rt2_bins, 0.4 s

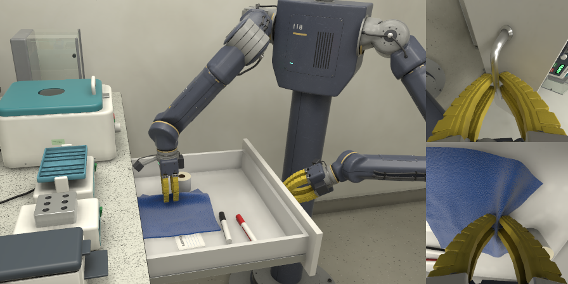R 572 -272 26, 0 6 -100, -76 -65 -4, 4. L 366 39 31, 28 -79 -54, 39 -42 82, 7. Camera 1481 340 729, -81 -41 -42, -47 88 4

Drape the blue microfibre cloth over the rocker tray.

0 143 144 187 171 127 128 241 128 128 128 128 128 128 255
